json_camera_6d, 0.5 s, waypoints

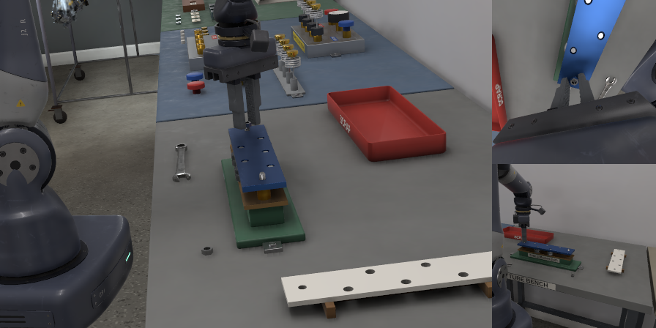R 1 -71 1279, 9 94 34, -77 28 -57, 19. Base. Camera 454, -9 -94 -34
{"arm": {"position": [0.001, -0.071, 1.279], "rotation": [0.630, 0.206, -0.749, -0.771, 0.280, -0.571], "gripper": 0.019}, "base": [0.000, 0.000, 0.000]}

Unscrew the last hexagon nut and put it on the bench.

{"arm": {"position": [0.001, -0.071, 1.278], "rotation": [0.620, 0.213, -0.755, -0.779, 0.279, -0.561], "gripper": 0.000}, "base": [0.000, 0.000, 0.000]}
